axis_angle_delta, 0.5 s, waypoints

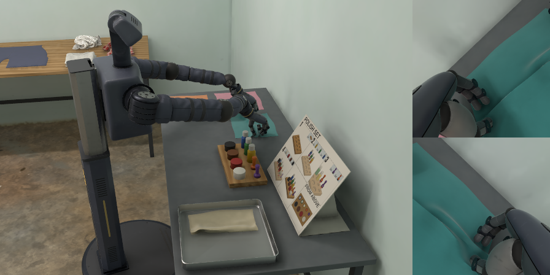R 684 32 14, 2 0 -100, 99 -12 2, 21, tips 16 31 123, 23 66 125, 6 68 124, -10 41 62, -22 40 55. L 732 227 15, 2 -1 -100, -93 36 -3, 19, tips 16 -32 123, 25 -66 125, 6 -65 125, -10 -41 61, -21 -40 56. Base. Camera -228 -1595 1070, 31 80 -50, 93 -37 -1

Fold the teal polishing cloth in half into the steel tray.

right position: -0.1 0.0 -0.5; rotation: -0.69 0.70 -0.18 0.1; gripper: 5.9; thumb: -0.1 -2.6 0.2; index: 0.0 1.2 0.1; middle: 0.0 1.4 0.2; ring: 0.0 0.0 0.4; little: 0.0 0.0 0.3
left position: 0.0 0.1 -0.4; rotation: 0.33 0.93 -0.16 0.3; gripper: 5.8; thumb: -0.1 2.6 0.1; index: -0.1 -1.2 0.0; middle: 0.0 -1.4 0.1; ring: 0.0 0.0 0.4; little: 0.0 0.0 0.4
base: 0.0 0.0 0.0
